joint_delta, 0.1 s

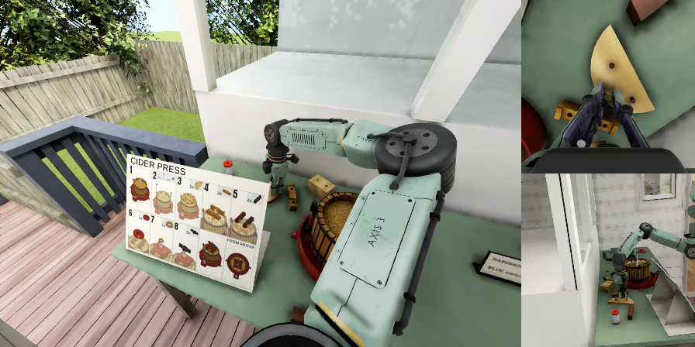R joints 23 116 -111 91 117 -71 -74, 750 181 824, 0 0 -100, 74 68 0, 14. Torso joints 609. Base. Head 22 40. Camera 235 32 1349, 71 29 -64, 38 -93 0

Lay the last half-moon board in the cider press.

R504501512499500489500493 T501 B500500500 E499500
